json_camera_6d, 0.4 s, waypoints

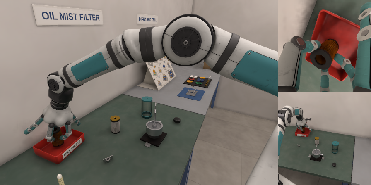R -337 165 645, -34 81 49, 51 59 -62, 41, tips 0 -27 147, 97 -32 142, 17 24 147, -16 23 146, -95 -31 143. Base. Camera 483, 1 -91 -40
{"arm": {"position": [-0.337, 0.165, 0.645], "rotation": [0.789, -0.041, 0.613, 0.514, 0.591, -0.622], "gripper": 0.041, "thumb": [0.000, -0.027, 0.147], "index": [0.097, -0.032, 0.142], "middle": [0.017, 0.024, 0.147], "ring": [-0.016, 0.023, 0.146], "little": [-0.095, -0.031, 0.143]}, "base": [0.000, 0.000, 0.000]}

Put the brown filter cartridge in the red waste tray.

{"arm": {"position": [-0.337, 0.177, 0.650], "rotation": [0.789, -0.040, 0.613, 0.513, 0.592, -0.621], "gripper": 0.025, "thumb": [0.000, -0.012, 0.140], "index": [0.097, -0.031, 0.142], "middle": [0.006, 0.011, 0.139], "ring": [-0.007, 0.011, 0.139], "little": [-0.100, -0.033, 0.140]}, "base": [0.000, 0.000, 0.000]}
